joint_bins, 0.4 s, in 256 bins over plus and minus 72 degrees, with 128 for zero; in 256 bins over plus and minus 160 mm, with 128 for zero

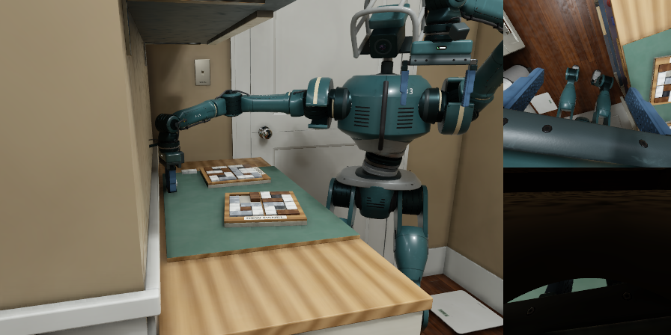R joints 57 89 -66 72 -89 82 -152, 352 -648 31, 0 -1 -100, -70 -71 1, 33. L joints 133 18 -111 72 -50 98 -131, 480 96 335, 0 0 -100, 0 -100 0, 110. Torso joints 352. Base. Camera 1366 -12 398, -91 -32 -25, -33 95 -1

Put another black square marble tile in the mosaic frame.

128 128 128 128 128 129 128 48 128 128 128 128 128 128 128 255 128 128 128 128
